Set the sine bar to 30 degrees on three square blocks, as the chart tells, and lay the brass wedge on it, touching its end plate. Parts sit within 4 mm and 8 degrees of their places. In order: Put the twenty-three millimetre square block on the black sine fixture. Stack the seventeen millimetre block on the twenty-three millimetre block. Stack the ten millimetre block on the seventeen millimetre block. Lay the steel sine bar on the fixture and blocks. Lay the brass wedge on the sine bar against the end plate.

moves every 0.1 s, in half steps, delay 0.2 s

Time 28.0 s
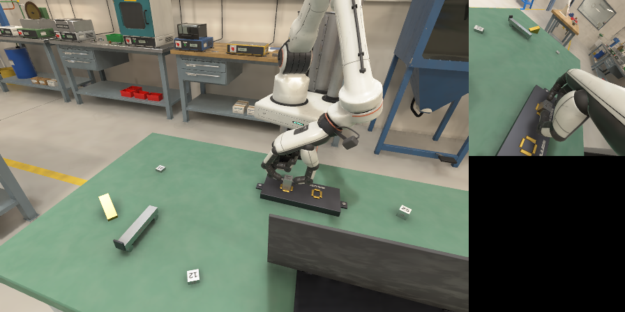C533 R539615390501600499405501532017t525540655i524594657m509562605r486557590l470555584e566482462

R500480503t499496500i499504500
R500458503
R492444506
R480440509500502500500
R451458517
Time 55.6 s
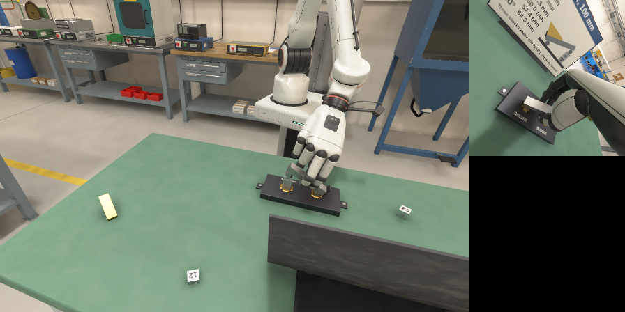C533 R552607384476597507467499406022t521543677i534586678m509587678r486561580l469559573e565469484

Rt501492500i500509500m500508500r500499502l500499502
Rt501493500r500499505l500499505
Rt501496500r500498505l501496506
Rm500502500r500497509l501498507
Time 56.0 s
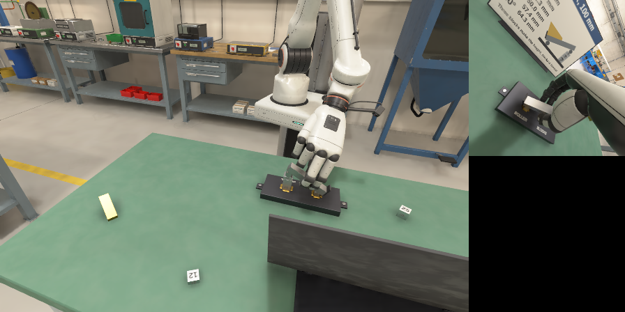C533 R552607384476597507467499406033t521538676i534593678m509593678r486560581l469559574e565469484

Rr500498507l500500504
Rr500501505l500501504
Rr500500503l501500502
Rr500500503l501499503
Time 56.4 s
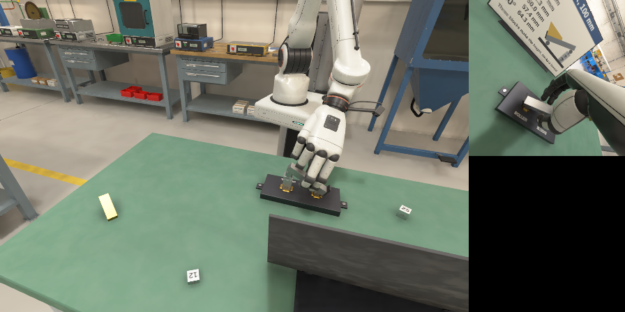C533 R552607384476597507467499406039t521536676i534596678m509596678r486557590l469557581e565469484

Rr500499502
R501488502t500496500i500505500m500505500
R503468500
R506448501t500496500
R506438501
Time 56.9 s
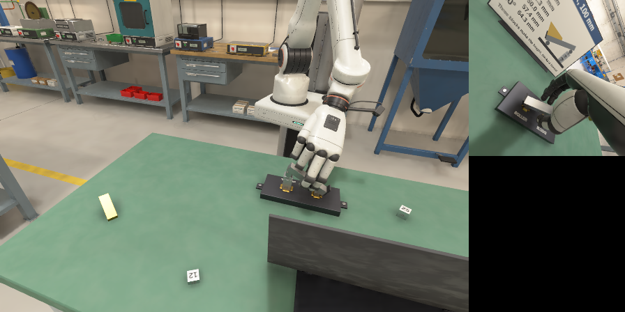C533 R552606384476597507467499406041t521536676i534597678m509597678r486558593l470556584e565469485

R489436498500502500500
R456444497500506500500
R428454495502510499500
R407464492502512499500
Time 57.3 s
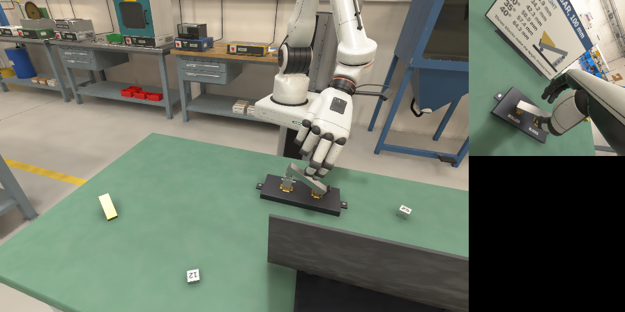C533 R552594384475597507467498406048t521532676i534601678m509601678r486558593l470556584e564467493

R399476493500512500500
R395482493501512502500
R396490495501512502500
R397498492500512503500
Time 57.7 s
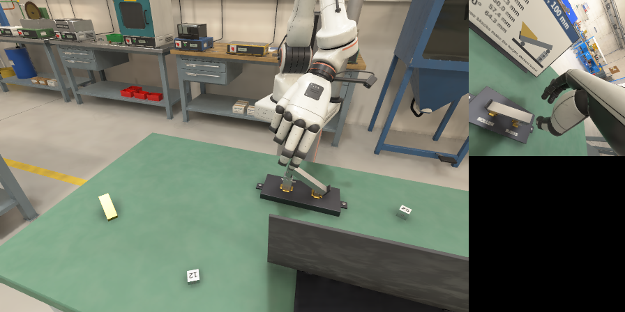C533 R534586382477597509459499409049t521532676i534601678m509601678r486558593l470556584e561466495

R395504493500514503500
R395510493500514503500
R396512495498512504500
R398512494497512502500
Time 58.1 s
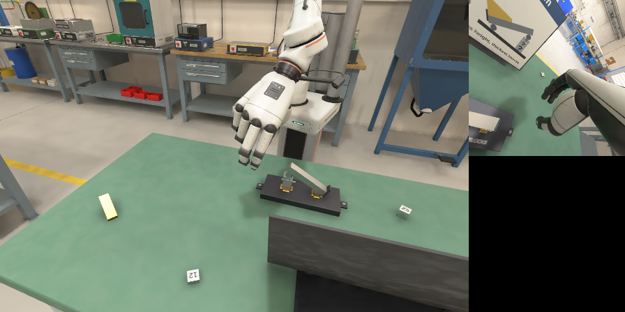C533 R511586380479597513451501413049t521532676i534601678m509601678r486558593l470556584e556468490

R395512493498512501500
R395514493500512503500
R398514494500512503500
R398512494498512504500
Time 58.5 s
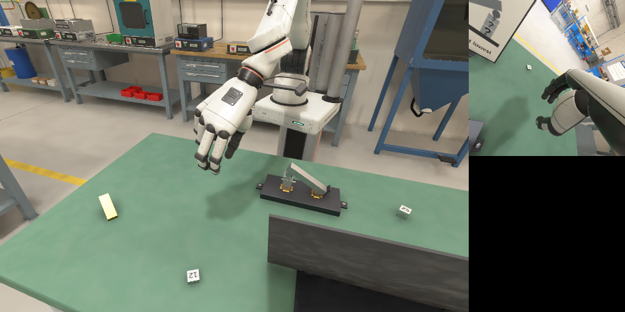C533 R488589379480597515443501418049t521532676i534601678m509601678r486558593l470556584e548471482

R398512494498512504500
R398514494500512503500
R399514493500512503500
R395514493498512504500
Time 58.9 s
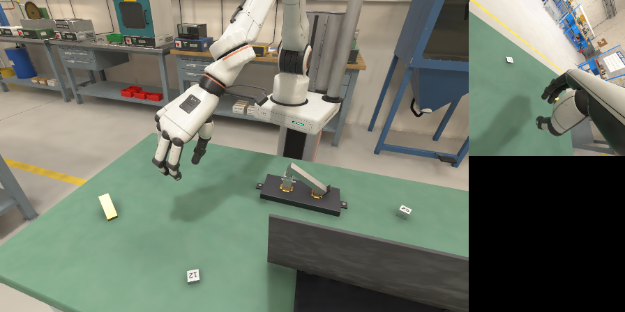C533 R466592377481597517435501424049t521532676i534601678m509601678r486558593l470556584e539477474

R395512493498512504500
R397512492498512504500
R397514492500512503500
R397514492500512503500
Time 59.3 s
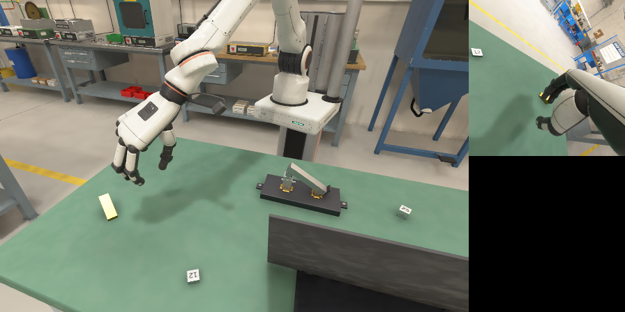C533 R443595375483597519429501430049t521532676i534601678m509601678r486558593l470556584e528486466

R401516491498512504500
R407522492498512504500
R429530496498508504500
R462536498498504504500
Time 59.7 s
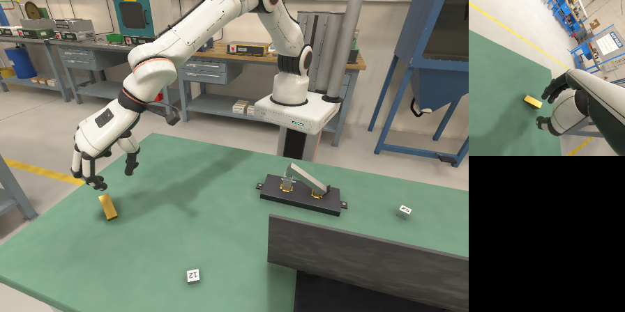C533 R421599373485597521422502437049t521532676i534601678m509601678r486558593l470556584e516500460

R487530499
R499514498
hold
hold
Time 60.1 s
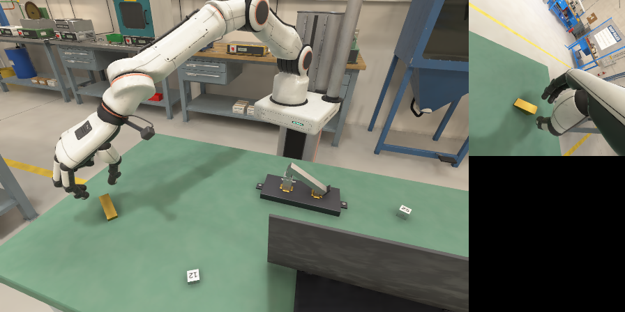C533 R410606373486597521420501440049t521532676i534601678m509601678r486558593l470556584e509510457

hold
hold
hold
R503498500
